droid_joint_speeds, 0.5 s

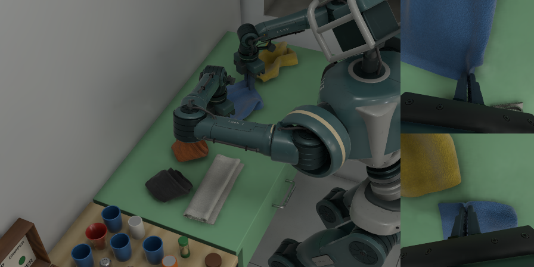R joints 82 29 -93 79 -96 83 -27, 531 -145 805, 0 -1 -100, -98 21 0, 4. L joints 91 24 -105 89 91 -76 -31, 479 81 808, -1 0 -100, -99 11 1, 4. Torso joints 317. Base. Camera -533 1157 2174, 52 -51 -68, -75 -66 -8

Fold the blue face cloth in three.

[0.00, 0.05, -0.01, 0.09, -0.01, -0.01, -0.11, 1.00, -0.01, 0.04, -0.01, 0.25, -0.07, 0.01, 0.23, 1.00, 0.000, 0.000, 0.000, 0.000]
